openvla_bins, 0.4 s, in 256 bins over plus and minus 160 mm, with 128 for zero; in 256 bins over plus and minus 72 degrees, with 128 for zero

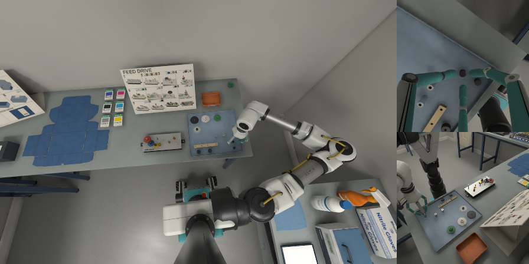R 222 52 994, 0 36 93, 13 92 -36, 27, tips 0 -20 200, 18 10 200, -17 10 199. Base. Camera 1789, 0 -36 -93

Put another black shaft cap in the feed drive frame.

128 134 144 129 128 128 39 128 128 128 128 128 128 128 128 128 128 128 128
